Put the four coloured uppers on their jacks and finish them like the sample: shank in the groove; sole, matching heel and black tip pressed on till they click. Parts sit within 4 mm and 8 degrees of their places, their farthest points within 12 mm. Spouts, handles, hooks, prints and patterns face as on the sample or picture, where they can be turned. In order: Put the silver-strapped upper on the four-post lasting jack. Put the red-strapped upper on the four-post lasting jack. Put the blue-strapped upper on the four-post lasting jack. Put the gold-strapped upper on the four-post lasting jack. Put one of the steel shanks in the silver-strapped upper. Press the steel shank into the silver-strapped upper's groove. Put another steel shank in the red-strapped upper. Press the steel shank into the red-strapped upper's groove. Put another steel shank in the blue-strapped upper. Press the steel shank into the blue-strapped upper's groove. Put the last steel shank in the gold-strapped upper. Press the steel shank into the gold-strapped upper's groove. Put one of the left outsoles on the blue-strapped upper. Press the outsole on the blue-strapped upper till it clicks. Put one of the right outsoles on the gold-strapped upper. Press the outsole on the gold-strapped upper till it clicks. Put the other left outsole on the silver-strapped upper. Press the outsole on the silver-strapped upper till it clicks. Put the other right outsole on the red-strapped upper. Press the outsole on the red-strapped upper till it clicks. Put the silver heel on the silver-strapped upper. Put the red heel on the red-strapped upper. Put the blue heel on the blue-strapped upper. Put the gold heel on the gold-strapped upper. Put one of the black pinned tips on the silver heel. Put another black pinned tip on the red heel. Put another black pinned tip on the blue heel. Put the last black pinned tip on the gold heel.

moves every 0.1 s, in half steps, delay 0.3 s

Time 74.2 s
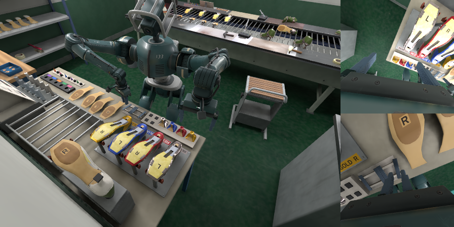C546 R430695455499600500430499571021e369606480 L530630356500600500406500535110e559594422

hold
R499500497
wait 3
R502516501
R502532501e508510484
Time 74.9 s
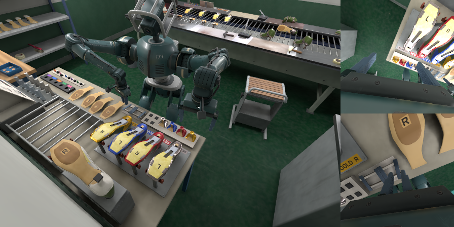C546 R430695455499600500429499571021e369606480 L530629356500600500406500535110e559594422

R502536501
R502530501
R502526501
R500522500
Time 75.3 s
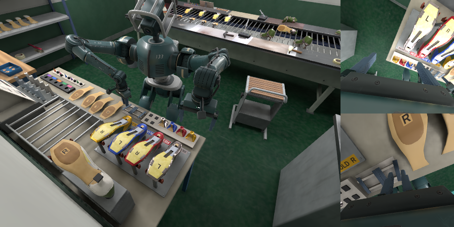C546 R430699455499600500429499571021e370607479 L530629356500600500406501535110e559594422

R500514500
hold
hold
hold
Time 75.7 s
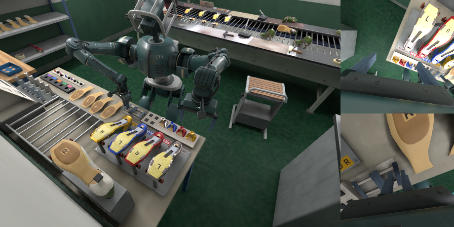C546 R431705455499600500429499571021e370610476 L530629356500600500406500535110e559594422

R500500500500500500479
hold
hold
hold
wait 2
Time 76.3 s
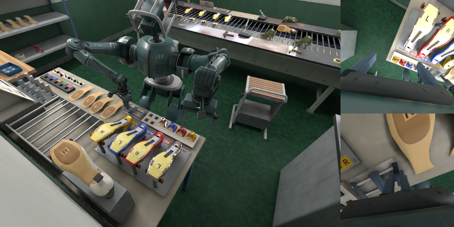C546 R431705455499600500429499571014e371611476 L530629356500600500406500535110e559594422

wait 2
R499472497
R501440494
R506420483499498502500
R510414465496496505500e518450513
R518424440492494507500
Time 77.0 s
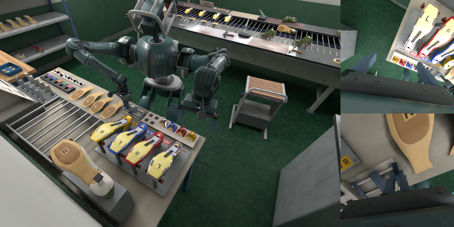C546 R431703455499600500429499571013e370609477 L530630356500600500406500535110e559594422

R525440421489494510500
R529458407486494511500
R532470402486492511500
R533476400486492511500
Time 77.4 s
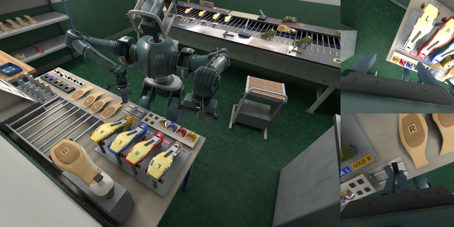C546 R433685447496600497428499569013e373600479 L530629356500600500406501535110e559594422

R532476398484492510500e562492459
R532476398484492510500e565494462
R531476399484492510500e564500464
R531476399484492510500
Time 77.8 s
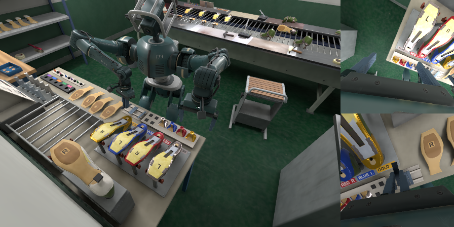C546 R439678426488598487424499565013e386597469 L530629356501600500406501535110e559594422

R531476399484492510500
R531478399485492513500
R532476398485492513500
R532476398484492510500e575522474
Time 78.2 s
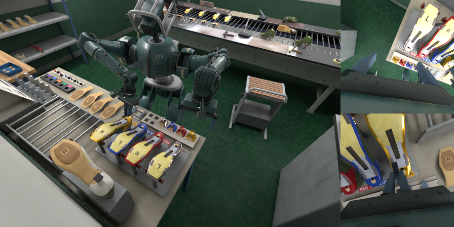C546 R446672404481595475420500560013e400597461 L530629356501600500406501535110e559594422

R530476401484490510500e576526477
R524482418487492509500e565528480
R516486439489496508500
R506492465
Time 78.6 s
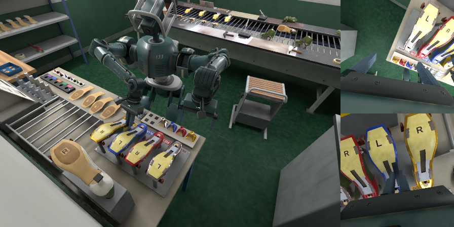C546 R453667382475590464417499556013e415602454 L530630356501600500406501535110e559594422

R502498487497498501500
hold
hold
hold
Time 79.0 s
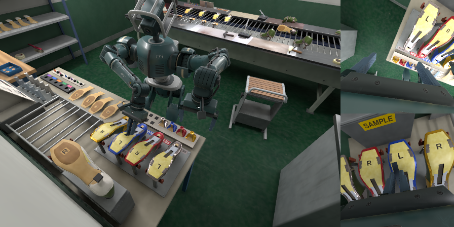C546 R457664368471586457415498553013e427607451 L530629356500600500406500535110e559594422

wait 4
B500501500
B500505500
R500502500 B500510500
B500516500
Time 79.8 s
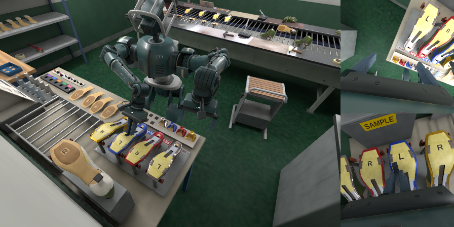C546 R457664368472586457415498552013e427607451 L530629356500600500406500535110e559594422

B500521500
B500526500
B500529500
B500532501
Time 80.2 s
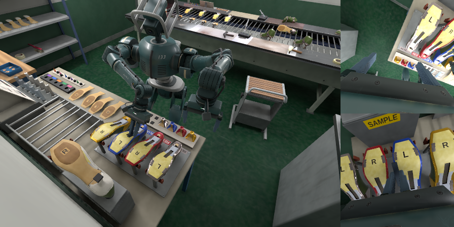C546 R462664366472586457415498552013e430607449 L534629354501600500406501535110e563594421

B500534501
B500536500
B500536500
B500536500
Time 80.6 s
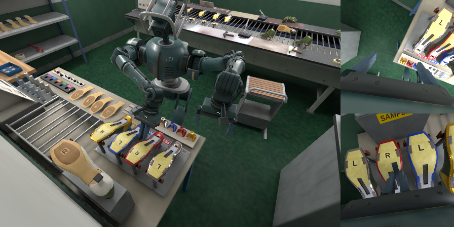C546 R475664362472586457414498552013e442607445 L547629349501600500406501535110e575594417

B500535500
B500532500
B500529501
B499526501
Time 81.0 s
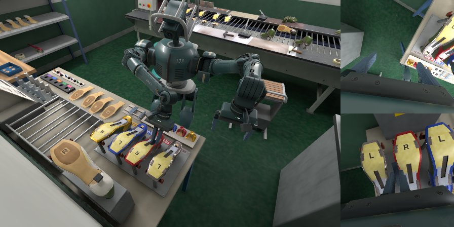C546 R490664356472586457414498552013e457607439 L562629344500600500406500535110e590594411

B499523500
B500518500
B501512500
B500507500
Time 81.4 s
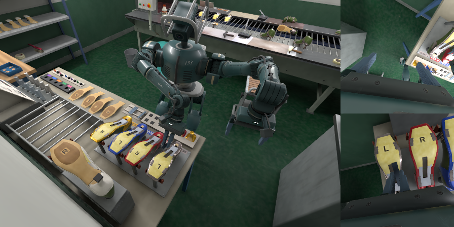C546 R502664352472586457414498552013e469607435 L574630340500600500406500535110e602594407

hold
R499498502
hold
hold
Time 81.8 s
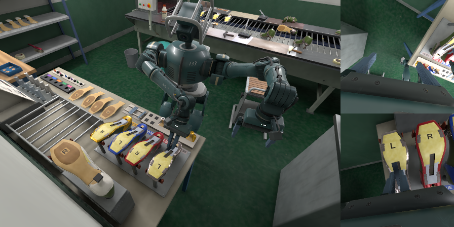C546 R506664350472586457414498552013e475607433 L579630338500600500406500535110e608594405

hold
R499516502
R498532504
R496536503
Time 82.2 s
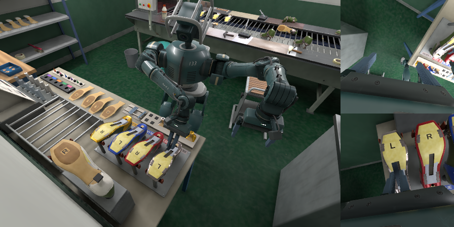C546 R506664350472586457414498552013e475607433 L578630338500600500406500535110e608594405

R496528500498502499500
R498518499
R500506500500500500500
hold
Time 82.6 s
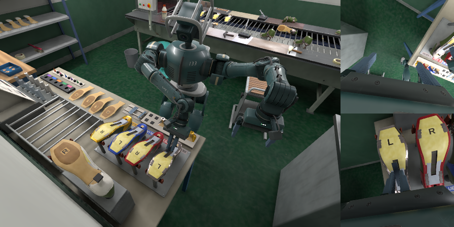C546 R505670351472586457414498552013e474609432 L578630338500600500406500535110e608594405

hold
hold
R495510491
R492520485
R493520488
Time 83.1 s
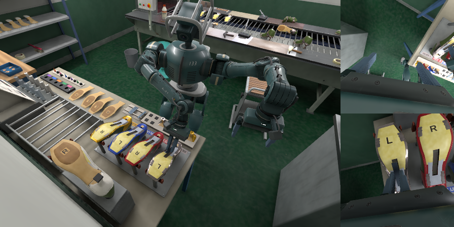C546 R505671351472586456415499552013e473610432 L578629338500600500406500535110e608594405

R495514491
R496510494
R497510496
R497506496500502500500
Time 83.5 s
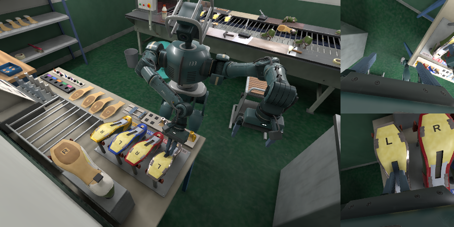C546 R504674349472586457415498552013e474613431 L578630338500600500406500535110e608594405

hold
hold
R498504499500500500510
R500502500500500500508
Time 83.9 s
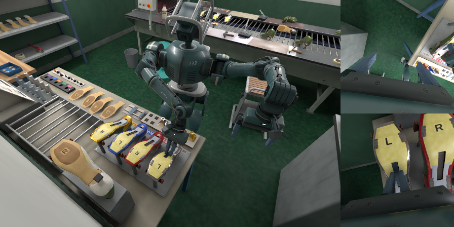C546 R504675348472585456415499552013e474614431 L578629338500600500406501535110e608594405

hold
hold
hold
hold
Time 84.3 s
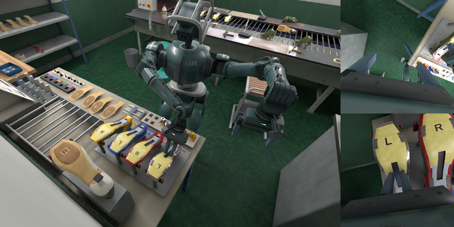C546 R504675348472586457415499553021e474614431 L578629338500600500406501535110e608594405

R506478514
R508456535503500499500e483454516
R485460559506502496500e454442522
R460480578511504492500e422448529
R443500586514504489500e407462533
R436512587516504490500e405474536
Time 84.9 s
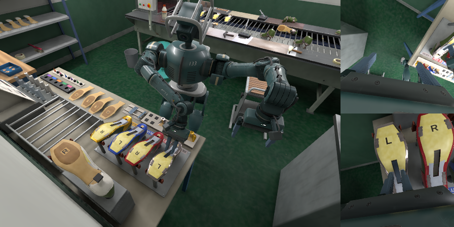C546 R505671351472586457415499552021e473609432 L578630338500600500406500535110e608594405

R433516588516504490500e406482539
R433516588517504488500e408488542
R432516585517504488500e413496547
R432518585519504489500e416502550
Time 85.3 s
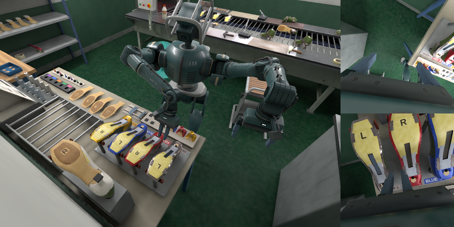C546 R494670369477591466416499555021e454600439 L578630338500600500406500535110e608594405

R434518586518504491500e420506555
R431516587516504490500e421508562
R431518587516504490500e423512567
R432518585517504488500e428518570
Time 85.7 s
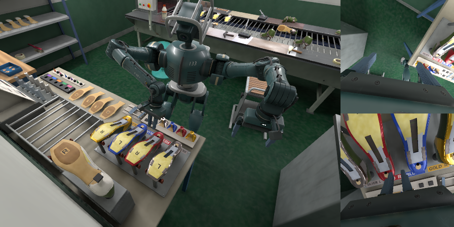C546 R479673388484596477418500557021e435599450 L578630338500600500406500535110e608594405

R434520586519504489500e433522574
R436526582516502490500e442526574
R446546570512502493500e452536559
R457568552512502494500e464542538
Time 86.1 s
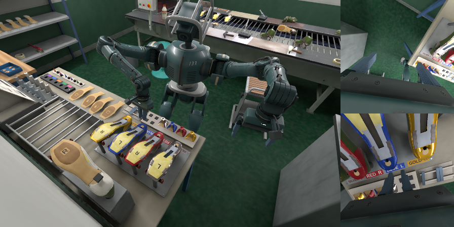C546 R465677407492599489420500559021e418601464 L578629338500600500406500535110e608594405

R474572530508502497500e480536513
R491560514e494524495
R499534502
R500510500500500500500
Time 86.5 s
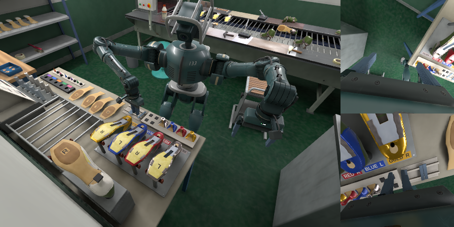C546 R453687422499600499420500561021e407609477 L578629338500600500406500535110e608594405

hold
hold
hold
hold
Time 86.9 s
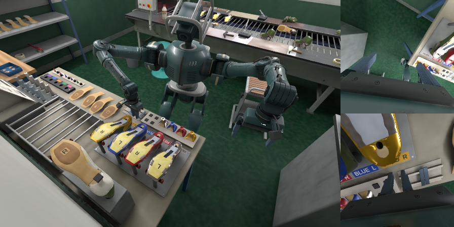C546 R452695424499600501421499561021e407612477 L578629338500600500406500535110e608594405

B496500500
B483502500
B470505499
B464506499
B470505499
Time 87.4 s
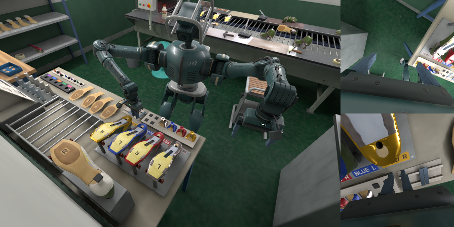C546 R452695424499600501421499561021e407612477 L578630338501600500406500535110e608594406

B484502500
hold
hold
hold
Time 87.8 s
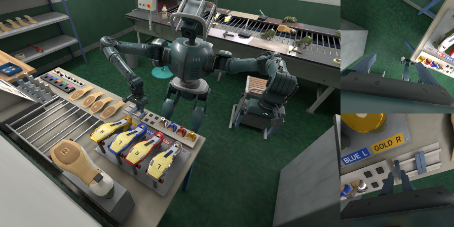C546 R459695437499600500421499561021e413612489 L585629351500600500406500535110e614594417

hold
R500500500
hold
hold
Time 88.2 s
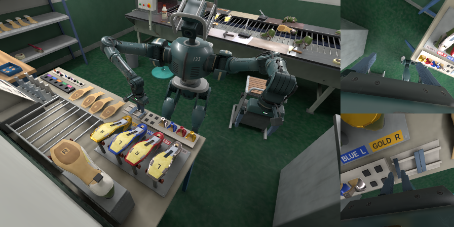C546 R459695437499600501421499561021e413612490 L585630351500600500406500535110e615594418

hold
R499516502
R499532502e497524492
R499536502e495532493
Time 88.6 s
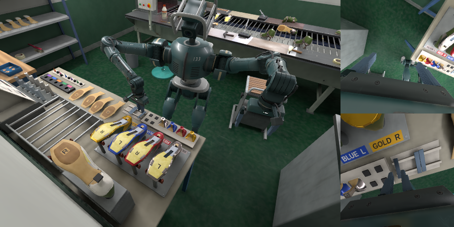C546 R459695437499600501421499561021e413612490 L585629351500600500406500535110e615594418

R499532502e492528498
R499526502
R500522500
hold
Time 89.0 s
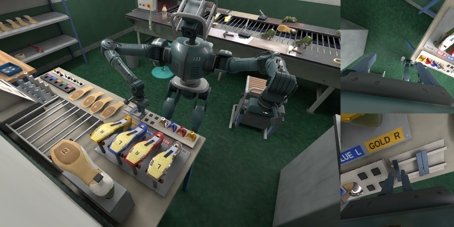C546 R459701438499600501421499561021e413616489 L585630351500600500406500535110e615594418

R500504500
hold
hold
R500500500500500500480
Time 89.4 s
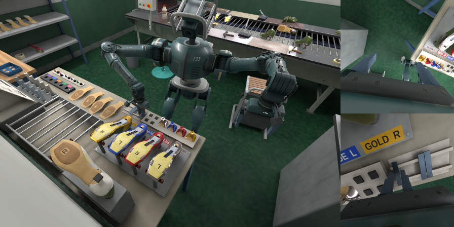C546 R459705438499600501421499561021e412619488 L585629351500600500406500535110e615594418

hold
hold
hold
hold
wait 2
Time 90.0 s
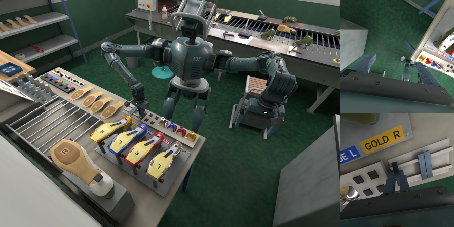C546 R459705438499600500421499561013e412619488 L585629351500600500406500535110e615594418

hold
R501472498
R502442496
R506420483496500503500
R512412466493498505500e517456493
R522420442489498508500e530452470
R530436424487496509500
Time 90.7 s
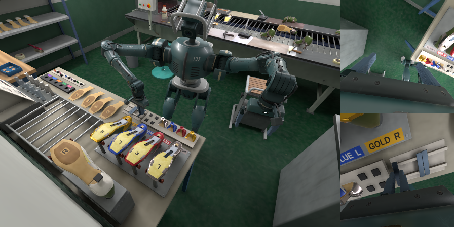C546 R459699437499600500421499561013e412617490 L585629351500600500406500535110e615594418

R534454412484496510500
R535466404481496511500
R536472402480494513500
R536472402480494513500e560482440
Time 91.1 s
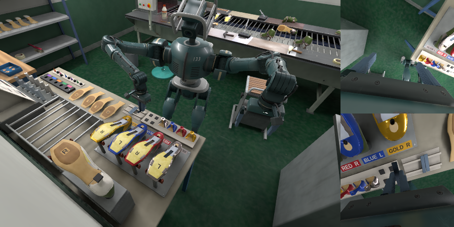C546 R463682426494600493420499560013e418608484 L585629351500600500406501535110e615594418

R537472400480496513500e563484444
R534472401480496513500e564492446
R534474401480494513500e564498451
R534474401480494513500e567500453
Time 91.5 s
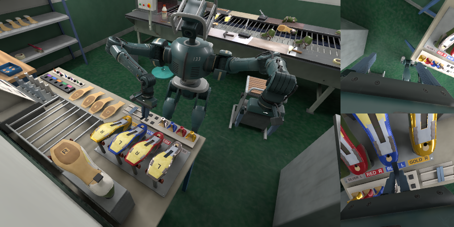C546 R471675404485597479418499557013e430604470 L585629351501600500406501535110e615594418

R534478401480496513500e571506454
R528486405481496511500e567514459
R511510427488496507500
R496530454494498504500
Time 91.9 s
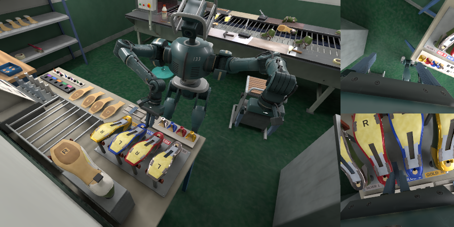C546 R479669382477591466416499554013e445603458 L585629351501600500406501535110e615594418

R491526478
R496510494
hold
hold
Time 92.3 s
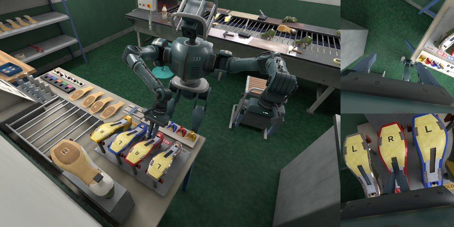C546 R482670367472586457415498552013e455608451 L585630351500600500406501535110e615594418

R495510493
R491520487
R493520488
R495514491
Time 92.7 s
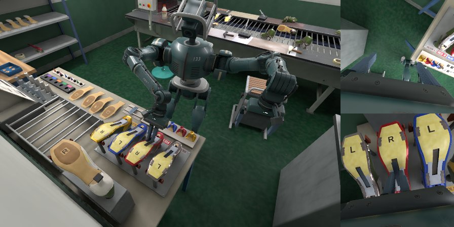C546 R482671366472586457415499552013e455609451 L585629351500600500406500535110e615594418

R496512494
R498510495
R499506497
R499506497
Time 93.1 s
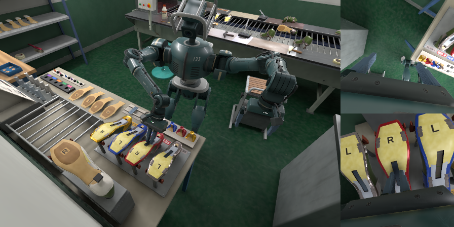C546 R480675363472586457415498552013e456612449 L585629351500600500406500535110e615594418

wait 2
R500504500500500500510
R500502500500500500508
R500500500
hold
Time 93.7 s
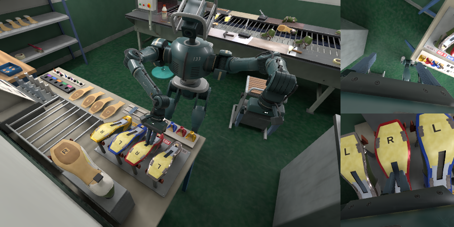C546 R480676363472586457415498552013e456613449 L585629351500600500406501535110e615594418

hold
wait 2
R507476517
R510456538503500499500
R495466566507500495500e459458534
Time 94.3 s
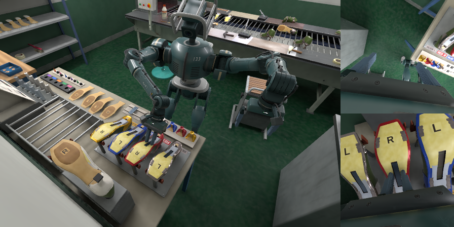C546 R480676363472586457414498552021e456613449 L585629351500600500406500535110e615594418

R474492590513500491500e436466545
R458514600516502490500e425482550
R456524601518502491500e426494553
R456530601519500489500e427502556
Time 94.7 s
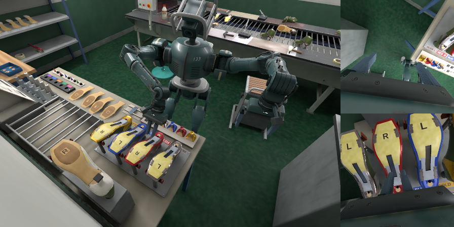C546 R480670374475588460414499552021e451607453 L585629351500600500406500535110e615594418

R454530600519500489500e429506559
R453530602519502489500e432510563
R454530600519502489500e437514565
R454530600519500489500e440520569
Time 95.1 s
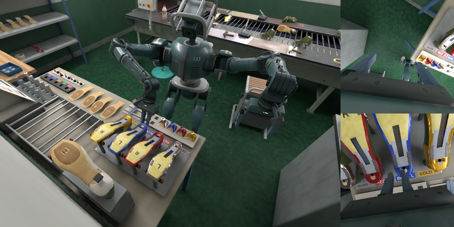C546 R470675395482594471415499552021e435604465 L585629351500600500406500535110e615594418

R453530602519500489500e445522573
R453530602519502489500e449522578
R454530600518502491500
R456534596518500491500
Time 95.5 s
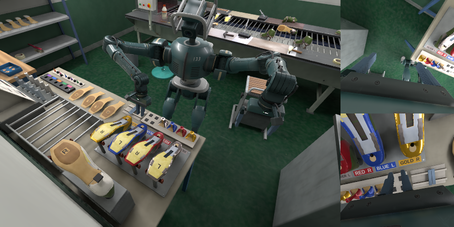C546 R461681417490598484415500553021e421607480 L585630351500600500406500535110e615594418

R459540589518500491500
R473548560512500494500
R489550528505500498500
R497534507
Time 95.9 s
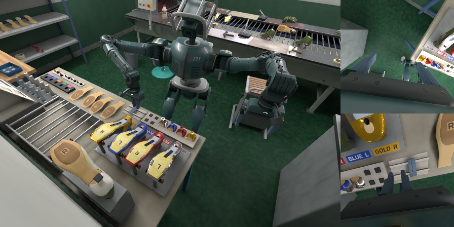C546 R451688439497600497415500553021e410613498 L585629351500600500406500535110e615594418

hold
hold
R500500500
R500502500
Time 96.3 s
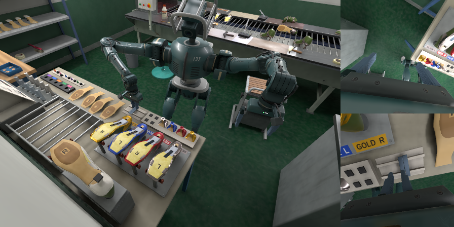C546 R449696445499600501415499553021e407619504 L585630351500600500406500535110e615594418

R500510500
R500518500
R498524499
R500526500
R500524500
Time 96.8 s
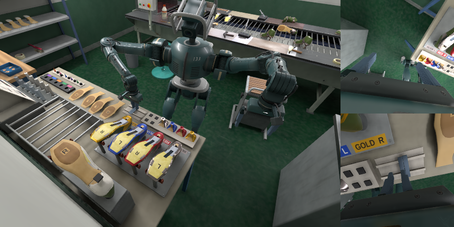C546 R449698445499600501415499553021e407619503 L585629351500600500406500535110e615594418

R501520498
R500514500
R500510500e497514501
R503506499e497518501
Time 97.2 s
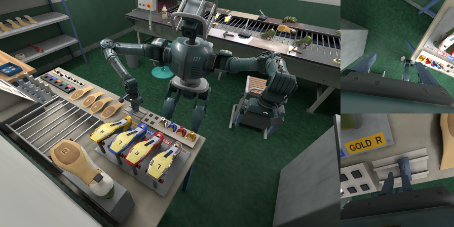C546 R448703445499600501415499553021e407621502 L585629351500600500406500535110e615594418

R504506497e500514496
R510506494
R514506494
R515506492
